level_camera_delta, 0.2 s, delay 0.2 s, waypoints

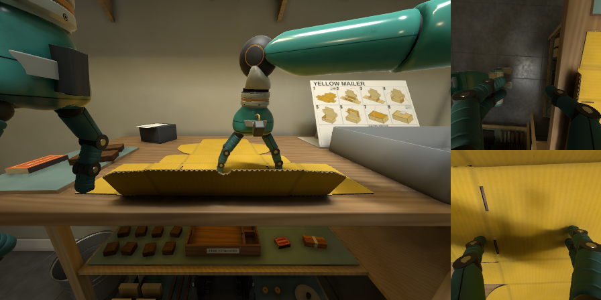R 60 151 348, -1 100 10, -100 -1 -1, 126, tips 0 -76 145, 12 75 146, -12 74 147. L -168 87 120, -17 98 -3, 0 3 100, 63, tips 0 41 145, 12 -39 147, -12 -40 146. Base. Head 0 17. Camera 168, 0 29 96, 100 0 0

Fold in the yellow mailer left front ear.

R501508499500500500492t500505501i500494502m500500500 L496552503499500501499t500500500i500500500m500500500 B501500500
